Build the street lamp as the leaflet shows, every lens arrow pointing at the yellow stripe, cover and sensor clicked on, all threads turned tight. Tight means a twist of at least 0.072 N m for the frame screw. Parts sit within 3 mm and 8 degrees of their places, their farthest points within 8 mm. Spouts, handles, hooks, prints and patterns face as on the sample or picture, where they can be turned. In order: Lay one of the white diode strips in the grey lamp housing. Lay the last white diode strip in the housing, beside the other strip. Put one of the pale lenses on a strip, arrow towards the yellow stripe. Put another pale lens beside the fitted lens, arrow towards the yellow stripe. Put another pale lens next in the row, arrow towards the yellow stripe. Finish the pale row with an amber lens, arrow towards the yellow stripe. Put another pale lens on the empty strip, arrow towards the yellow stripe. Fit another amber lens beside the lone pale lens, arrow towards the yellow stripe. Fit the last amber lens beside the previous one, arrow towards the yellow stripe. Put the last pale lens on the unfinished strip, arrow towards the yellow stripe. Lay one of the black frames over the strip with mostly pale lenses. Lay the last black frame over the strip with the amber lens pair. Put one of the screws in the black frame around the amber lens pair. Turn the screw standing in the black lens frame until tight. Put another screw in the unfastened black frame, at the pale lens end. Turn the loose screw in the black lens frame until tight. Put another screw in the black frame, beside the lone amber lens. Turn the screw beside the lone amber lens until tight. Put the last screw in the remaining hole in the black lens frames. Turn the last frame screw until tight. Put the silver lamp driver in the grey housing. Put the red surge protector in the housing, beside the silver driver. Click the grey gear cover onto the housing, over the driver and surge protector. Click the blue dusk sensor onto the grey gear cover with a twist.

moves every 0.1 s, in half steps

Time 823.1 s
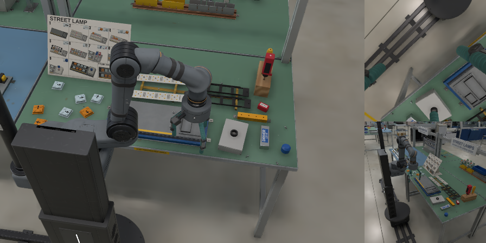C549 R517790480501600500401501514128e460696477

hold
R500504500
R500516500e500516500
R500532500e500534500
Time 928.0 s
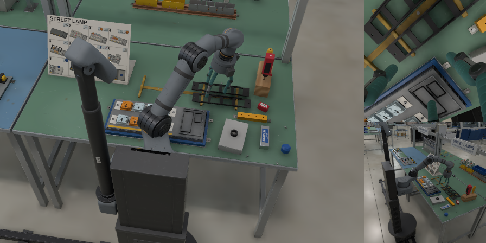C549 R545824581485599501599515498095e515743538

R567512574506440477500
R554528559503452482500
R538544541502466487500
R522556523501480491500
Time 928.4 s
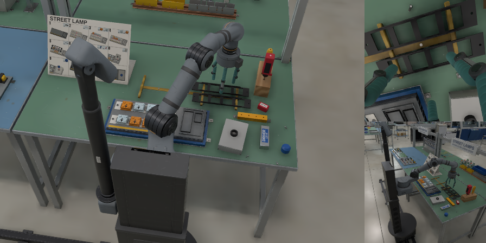C549 R556830594498600499594502534095e521751548

R510560512503492495500
R503564503
R500564500
R500556500
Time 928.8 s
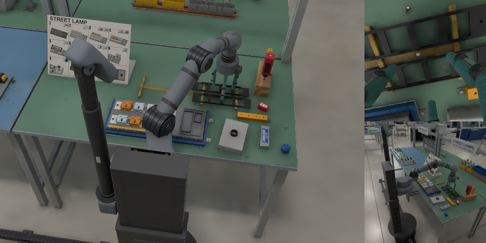C549 R557844595500600500593500537095e521757550

R500546500
R500526500
R500508500
hold
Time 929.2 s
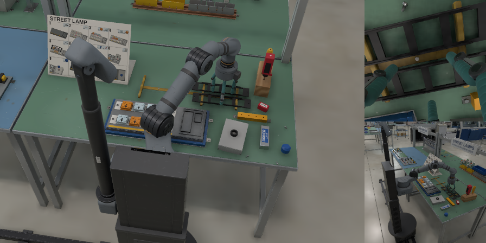C549 R557850595500600500593500537095e521759551

hold
R500508500
R502516499501498497500
R502520499
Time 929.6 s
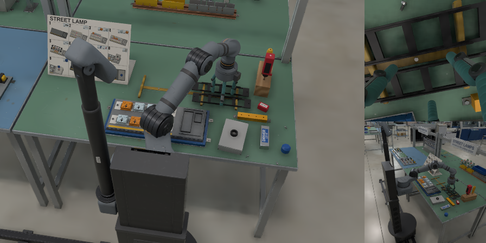C549 R557852595501600500593499538095e521760551

R500518500
hold
R500502500
hold
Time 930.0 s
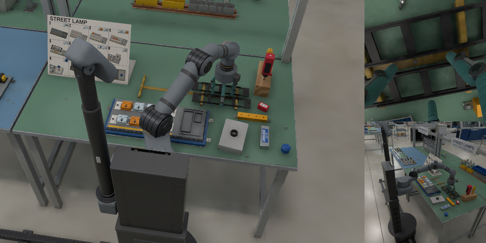C549 R557854595501600501592499538095e521761551

R500500500500500500481
hold
hold
hold
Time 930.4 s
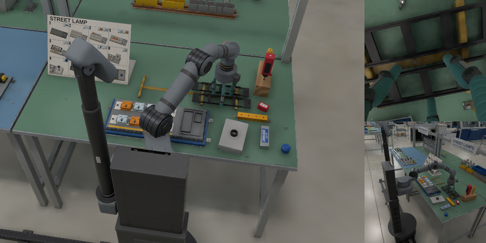C549 R557854595501600501592499538082e521761551

hold
hold
hold
R500500500500500500492
R500488500
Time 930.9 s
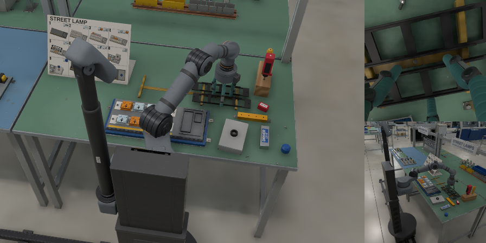C549 R557854595501600501592499538081e521761551

R500468500
R496446499
R484430496
R462434491
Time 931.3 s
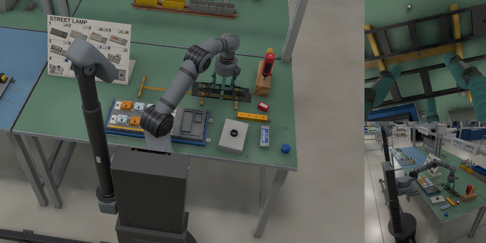C549 R555841595501600501592498538081e519755549

R431456481e442462480
R409478478
R398492475
R397498473
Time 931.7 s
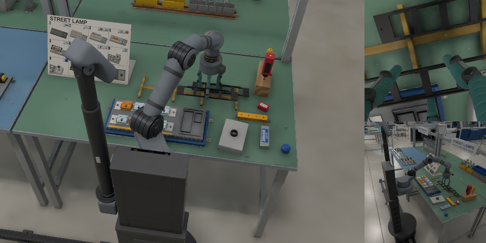C549 R536837590502600502592498538081e504746544

R399500473
R400500474
R398500475
R396500476497502503500
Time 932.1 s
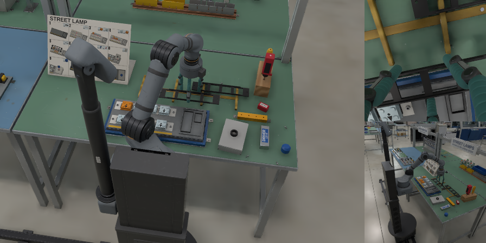C549 R513837584501600501593498538081e488740537

R397500473
R400500474498500501500
R398500475
R397500473
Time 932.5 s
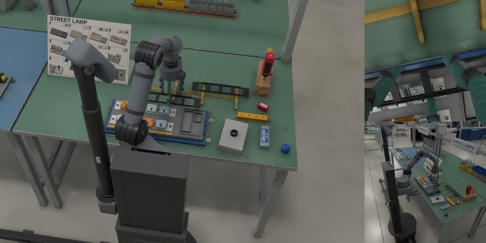C549 R491837579501600501593499537081e474736530

R400500474
R402502476
R407506476
R425512481
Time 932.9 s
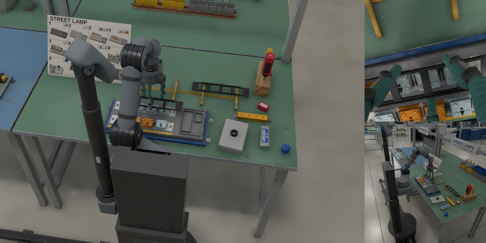C549 R470838574501600501593499537081e461733524

R452524488499500503500
R477524494
R493514498
hold
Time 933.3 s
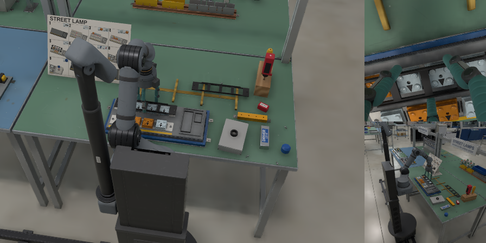C549 R466842572500600500593500537081e458734524

hold
hold
R499500503
R497504505501500497500
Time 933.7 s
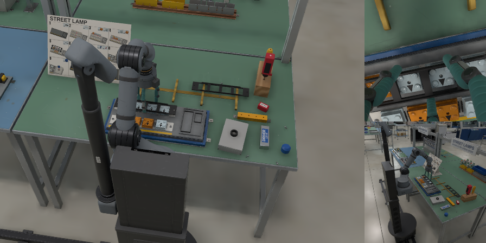C549 R466842573500600500593500537081e458734524

R497506505
R499506503
R500504500
R500504500
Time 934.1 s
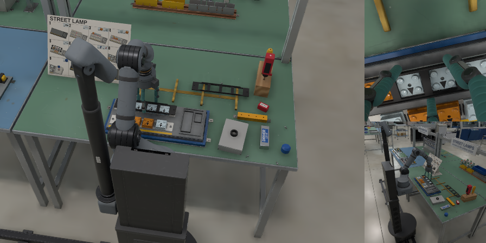C549 R465843573501600501593499537081e458735525

R500504500
R500506500
R500508500
R500508500
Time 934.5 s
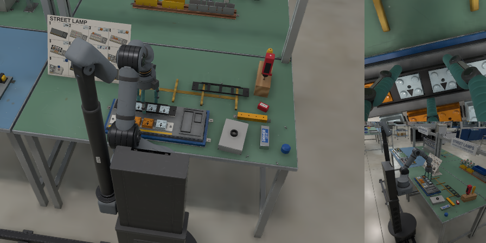C549 R465845573501600501593499537081e458736525

R500506500
hold
hold
hold
R500500500500500500513
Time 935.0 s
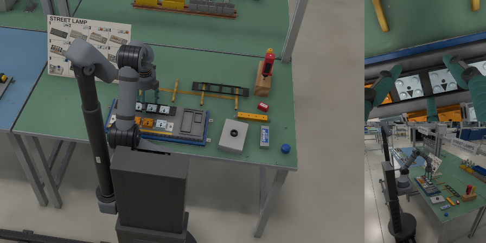C549 R465845573501600501593499537081e458736526

hold
hold
hold
hold
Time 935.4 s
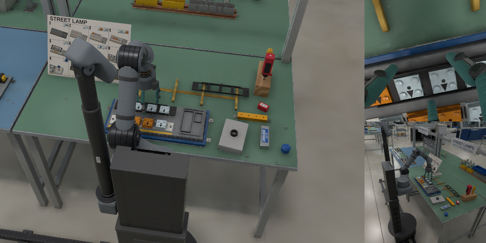C549 R465845573501600501593499537094e458736526

hold
R500490500
R503468501500498500500
R526460511500490500500
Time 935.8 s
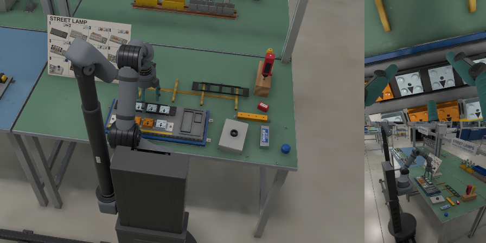C549 R466841574501600501592499539094e458735524

R562472525500480500500
R588488535500472500500
R598498539501468502500
R598500539498468501500
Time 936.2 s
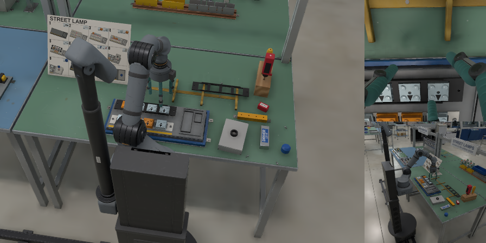C549 R482838580501600501584499555094e468735529

R600500540500468500500e561524542
R600500540500468500500
R598500539500468500500
R598500541502468499500
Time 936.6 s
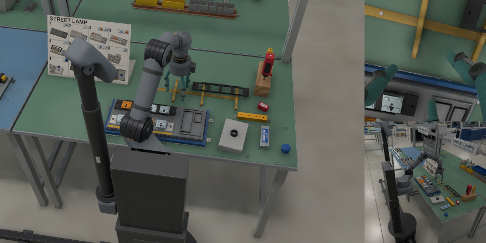C549 R506838590501600500566500576094e482740539

R600502540502468499500
R600500538500468500500
R600500540501468502500
R600500540503468501500
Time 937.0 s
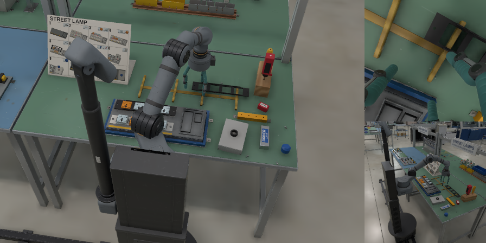C549 R528838598500600499545501589094e499747548

R598500541502468499500
R598502539502468499500
R598506539503468501500
R586518534503472501500
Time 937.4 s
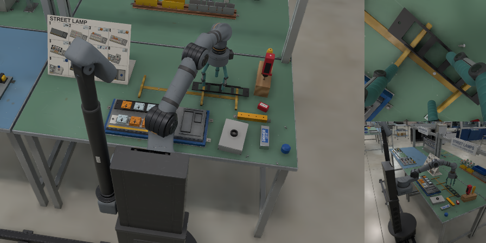C549 R550839606500600499522501597094e517757555

R565534526502480499500
R537544518502488499500
R516548510502494499500
R504536505
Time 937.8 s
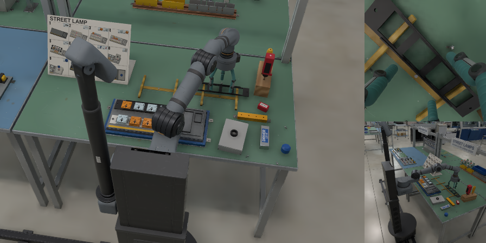C549 R557849609500600499514501599094e527768559

R501516502
hold
hold
R500500500
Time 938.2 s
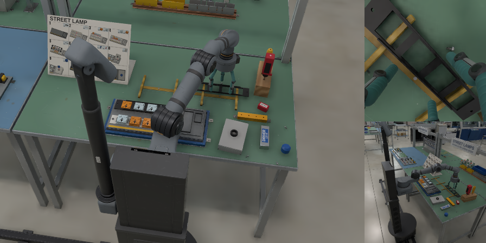C549 R557850609500600500514500599094e526768559

R500506500502500499500
R500514500
R498518501502500499500
R498518501
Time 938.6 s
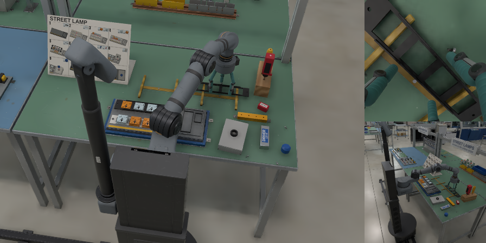C549 R556853609500600501514499599094e526768559

R500514500
R500506500
hold
hold
R500500500500498500481
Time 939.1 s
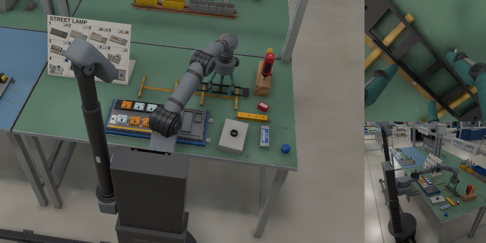C549 R556854609500600501514499599094e525769559

hold
hold
hold
hold
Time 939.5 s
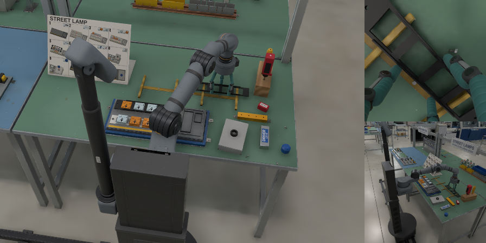C549 R556854609500600501513499599082e526769559

hold
hold
R500500500500500500492
R500486500
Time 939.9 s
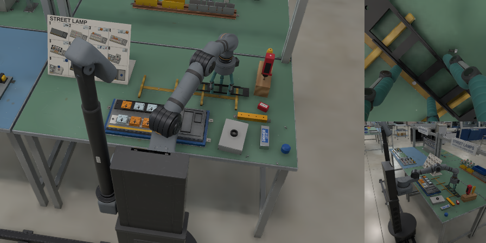C549 R556854609500600501513499599081e525769559

R500464500
R494442495
R484428488
R460434473
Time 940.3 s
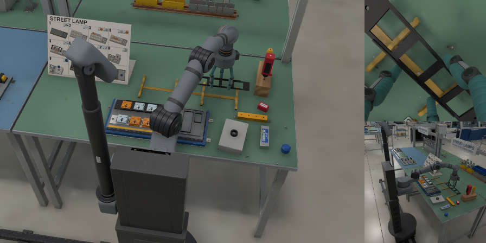C549 R554841608500600502514498599081e524762557

R431460454
R411484442
R405496437e410442453
R407500435
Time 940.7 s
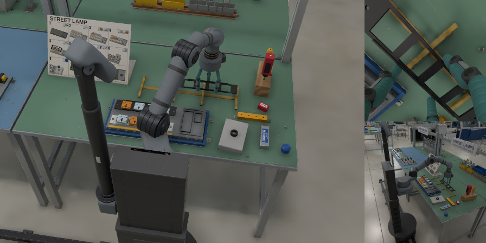C549 R536837595500600503513497599081e507747547

R407500435
R407500437
R409500436
R407500437
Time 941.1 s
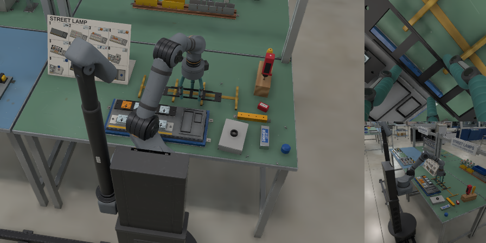C549 R516837582501600502514498599081e490737536

R407500437
R407502437496502501500
R410502438
R410500438
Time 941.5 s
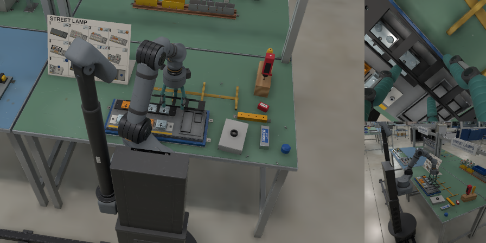C549 R495838568500600501515499599081e476730524

R408498439
R407500437
R410500438
R412502439
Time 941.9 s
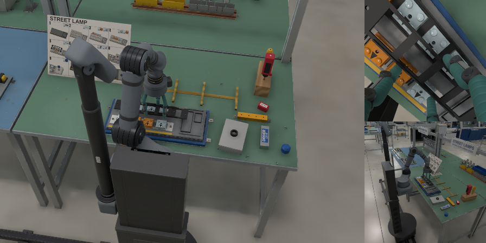C549 R475837554500600501515499599081e463726511

R413504441
R428512451
R453522469
R476524484496500501500
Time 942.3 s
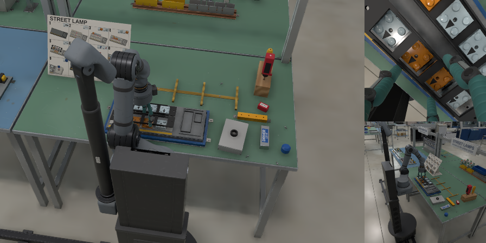C549 R462841545500600501515499599081e455725503

hold
hold
R500498500
hold
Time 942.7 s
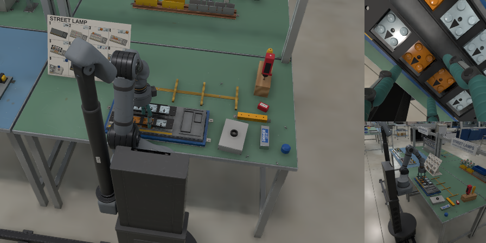C549 R461842545500600500515500599081e455725505

R500502500502500499500
R499506503
R499506503503500501500
R499506503
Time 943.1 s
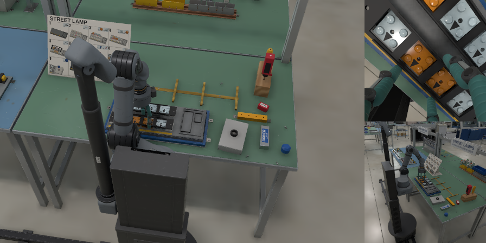C549 R461843545500600501515499599081e455725505

R500506500
hold
R500504500
R500506500
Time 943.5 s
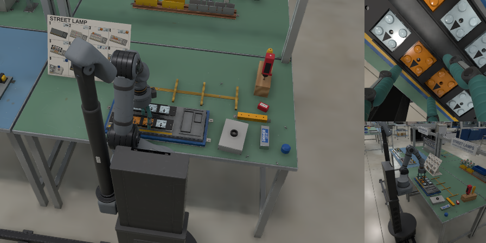C549 R461844545500600501514499599081e455726506

R500508500
R500508500
R500506500
hold
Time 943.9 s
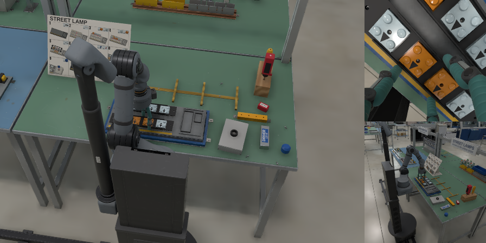C549 R461845545500600501515499599081e455726507

hold
R500500500500500500513
hold
hold
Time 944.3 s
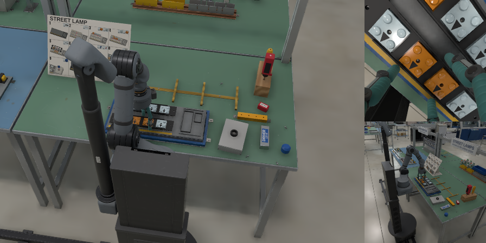C549 R461845545500600501515499599092e455726507

hold
R500498500
R500480500
R500460500
